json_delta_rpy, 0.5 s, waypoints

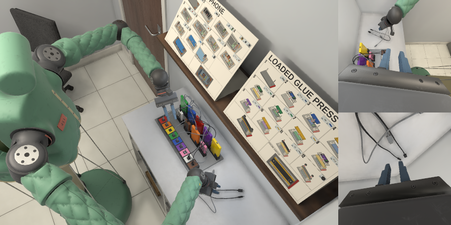R 832 -236 113, 57 -8 -82, 39 90 19, 23. L 624 54 401, 21 -73 -65, -97 -21 -8, 23. Base. Camera 578 -699 1625, 2 54 -84, 100 -9 -3

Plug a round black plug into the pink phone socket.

{"right": {"position": {"x": 75.9, "y": -30.7, "z": -38.3}, "rotation": {"roll": -14.2, "pitch": -5.8, "yaw": 29.9}}, "left": {"position": {"x": 0.1, "y": -1.1, "z": -0.2}}, "base": {"forward": 0.0, "left": 0.1, "turn_left": 0.0}}
